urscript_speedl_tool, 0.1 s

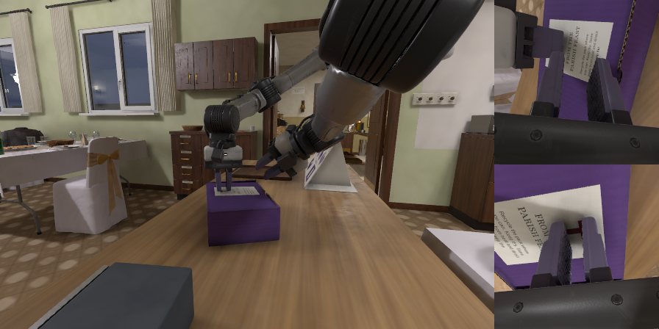R -63 169 604, 0 100 0, -99 0 -17, 14. L 46 123 600, -73 57 37, 64 76 11, 25. Base. Camera 262, 0 18 98, 100 0 0

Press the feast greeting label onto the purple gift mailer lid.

speedl(in_tool([0.001, -0.076, -0.051, 0.00, 0.00, 0.00]), a=5) # right
rq_move(216) # right
speedl(in_tool([-0.225, -0.059, -0.093, -0.46, -0.20, 0.00]), a=5) # left
rq_move(79) # left
set_base([0.000, 0.000, 0.00])
